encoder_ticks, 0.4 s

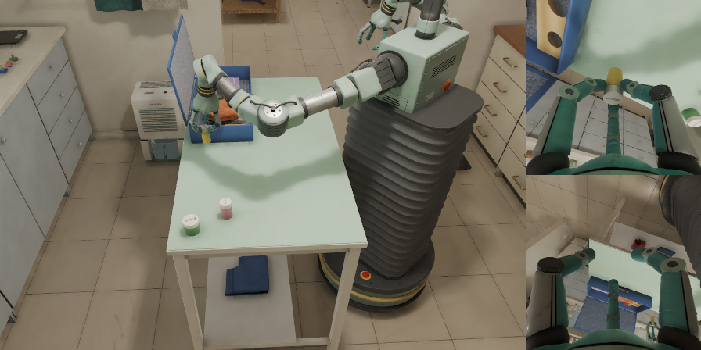R joints 83 57 -54 142 137 -127 2, 380 -223 1080, 34 13 -93, -56 82 -9, 60, tips 0 -38 147, 33 19 147, -33 19 147. L joints 54 72 -35 78 116 -127 62, 454 612 985, 10 7 -99, -94 -33 -12, 25, tips 0 20 147, 17 -10 146, -19 -11 147. Torso joints 378. Base. Camera -601 1302 1855, 55 -51 -66, -68 -73 -1
2991,2697,1429,3669,3605,604,2076,60,0,-38,147,33,19,147,-33,19,147,2662,2867,1653,2935,3366,607,2756,25,0,20,147,17,-10,146,-19,-11,147,378,0,0,2048

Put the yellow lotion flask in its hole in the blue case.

2991,2697,1430,3669,3605,604,2075,60,0,-38,147,33,19,146,-33,19,147,2760,2774,1613,2873,3347,539,2806,11,0,13,145,10,-6,143,-11,-6,143,378,0,0,2048
